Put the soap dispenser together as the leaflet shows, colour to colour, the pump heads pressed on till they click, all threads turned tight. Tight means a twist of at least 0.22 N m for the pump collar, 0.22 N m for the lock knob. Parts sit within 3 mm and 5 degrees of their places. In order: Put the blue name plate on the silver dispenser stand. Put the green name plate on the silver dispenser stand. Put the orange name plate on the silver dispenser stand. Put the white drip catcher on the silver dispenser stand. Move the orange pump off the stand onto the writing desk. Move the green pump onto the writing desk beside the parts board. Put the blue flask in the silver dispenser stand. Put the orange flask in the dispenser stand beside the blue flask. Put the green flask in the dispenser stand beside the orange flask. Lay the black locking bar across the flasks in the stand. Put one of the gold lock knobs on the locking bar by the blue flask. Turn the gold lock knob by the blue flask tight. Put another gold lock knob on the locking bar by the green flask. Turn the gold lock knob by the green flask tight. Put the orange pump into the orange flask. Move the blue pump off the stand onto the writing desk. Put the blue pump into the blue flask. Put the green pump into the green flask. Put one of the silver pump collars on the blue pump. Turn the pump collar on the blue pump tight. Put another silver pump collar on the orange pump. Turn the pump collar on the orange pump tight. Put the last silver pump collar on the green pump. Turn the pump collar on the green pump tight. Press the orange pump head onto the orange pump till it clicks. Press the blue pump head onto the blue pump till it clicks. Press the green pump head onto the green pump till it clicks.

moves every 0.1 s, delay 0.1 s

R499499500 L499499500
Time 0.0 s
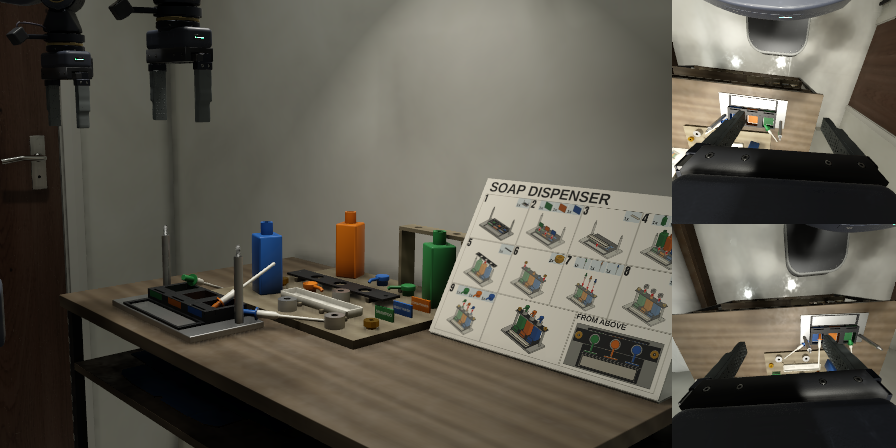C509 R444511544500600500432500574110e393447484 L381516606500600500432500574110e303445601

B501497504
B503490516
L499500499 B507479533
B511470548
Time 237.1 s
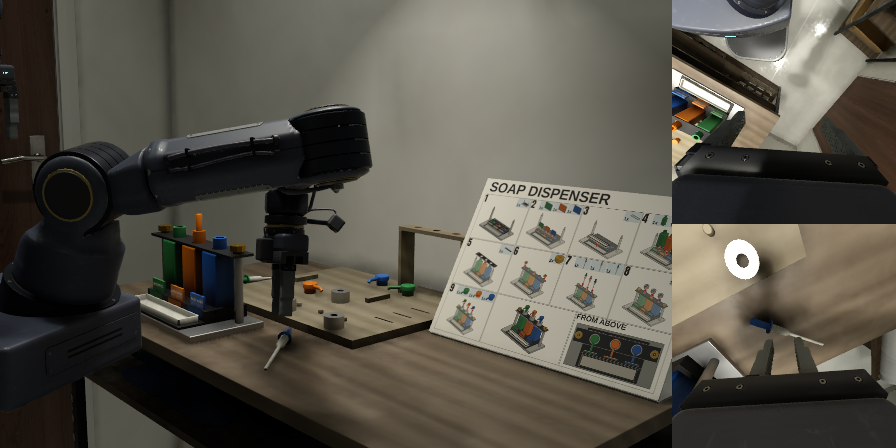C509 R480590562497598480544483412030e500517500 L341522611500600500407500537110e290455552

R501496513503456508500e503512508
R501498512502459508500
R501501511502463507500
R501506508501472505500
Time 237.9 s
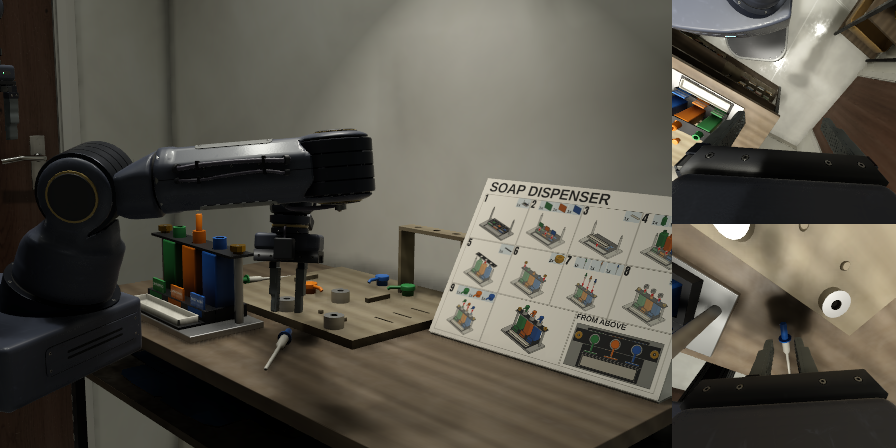C509 R481592571497598481599500483029e502525507 L341522611500600500407500537110e290455552

R499501499
hold
hold
hold
Re499490502
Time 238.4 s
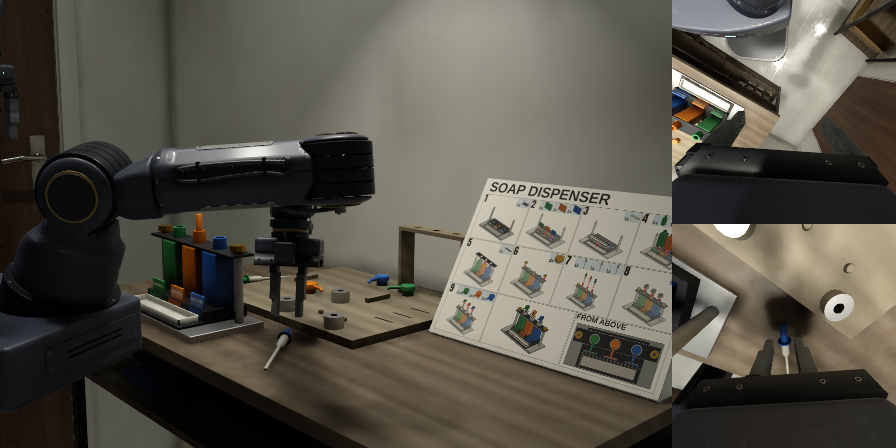C509 R481594571497598481599500484029e502525507 L341522611500600500407500537110e290455552

Re497472504
Re494458507
Re491453510
Re488455513
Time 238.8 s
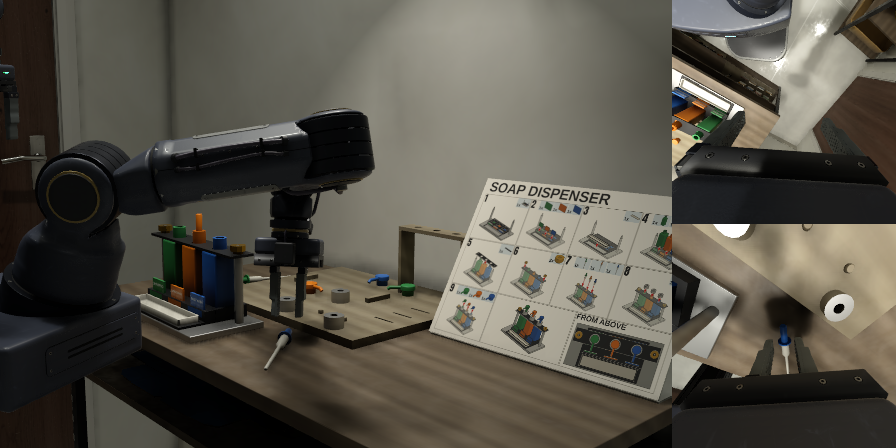C509 R481594571497598481599500484029e501516509 L341522611500600500407500537110e290455552

Re486457515
Re485461515
Re484464516
Re483468517
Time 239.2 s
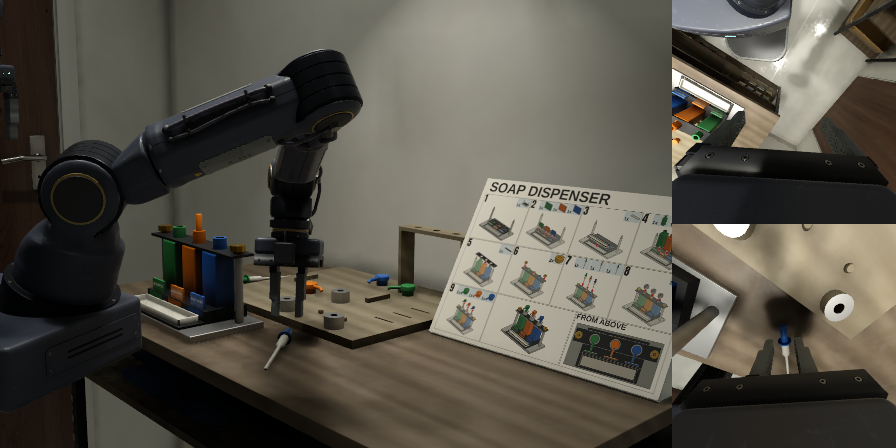C509 R481594571497598481599500484029e496498515 L341522611500600500407500537110e290455552

Re482470518
Re485477514
hold
hold
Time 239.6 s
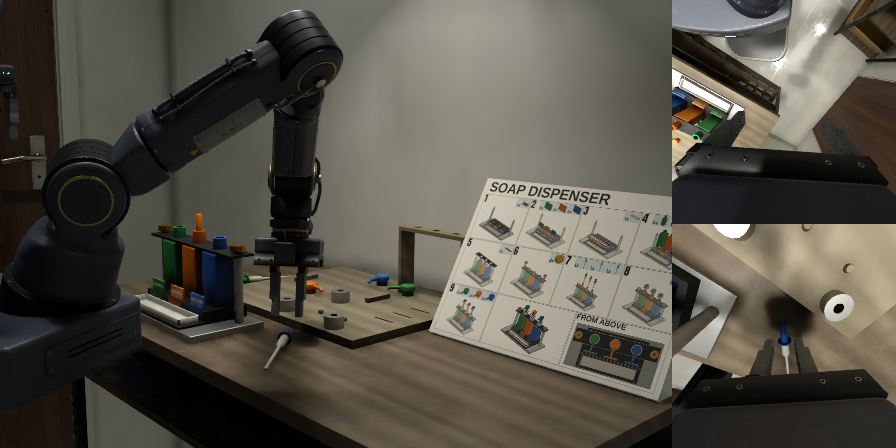C509 R481594571497598481599500484029e489487521 L341522611500600500407500537110e290455552

hold
R499504499
R499509499e506510500
R499516499e511518500
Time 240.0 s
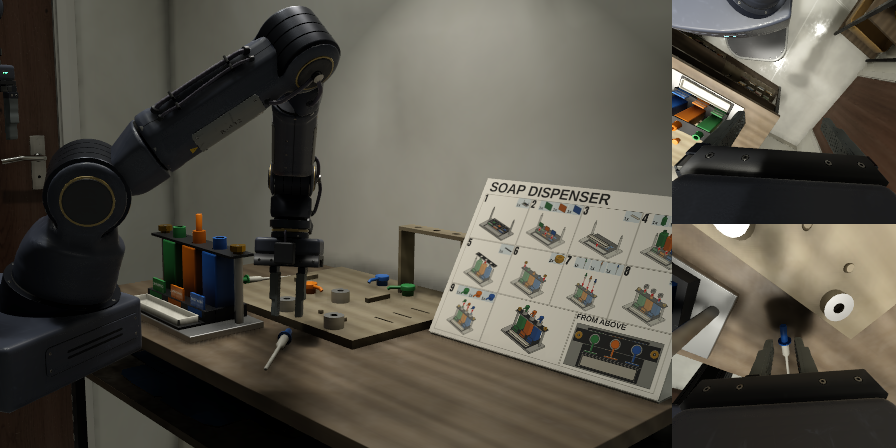C509 R481594571497598481599500484029e489487522 L341522611500600500407500537110e290455552

R500520499e514524499
R500519499e513523499
R499514499e509517499
R499507500e505510500
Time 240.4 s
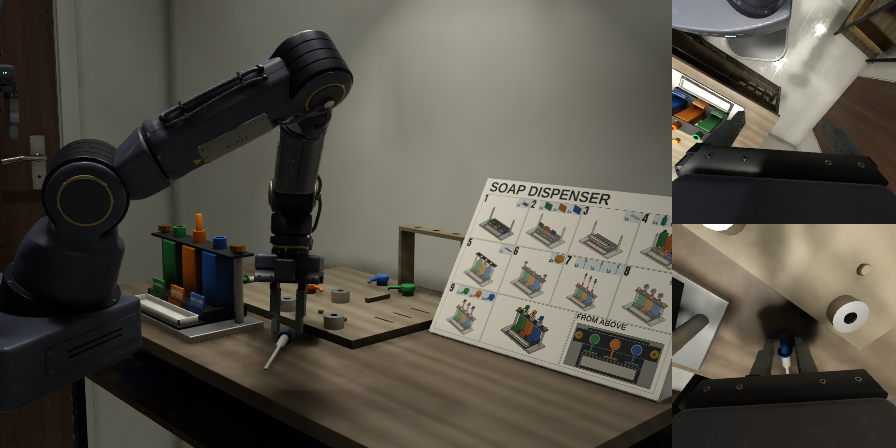C509 R481602571497598481599500484029e493495522 L341522611500600500407500537110e290455552

hold
hold
R499499499500500500477
hold
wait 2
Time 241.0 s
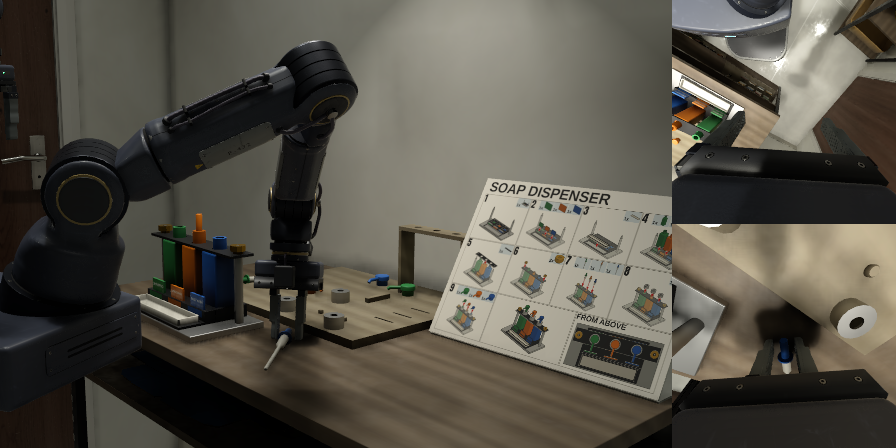C509 R481604571497598481599500484029e495497522 L341522611500600500407500537110e290455552

hold
hold
hold
hold
R499500499500500500496
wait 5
R500496500
R499491500501501500500e500500493
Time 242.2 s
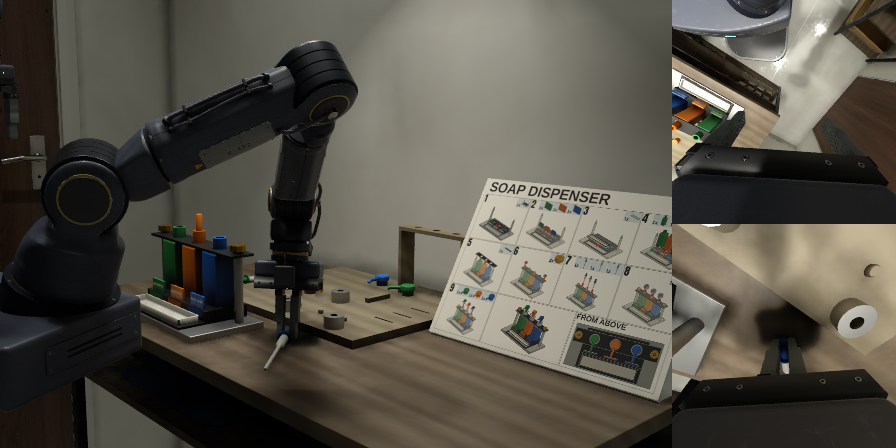C509 R481604571497598481599500484011e495497522 L341522611500600500407500537110e290455552

R498480501501505500500e501500485
R497469501501510500500e501500479
R496455502501515501500e500497474
R495446503501520502500e497494474
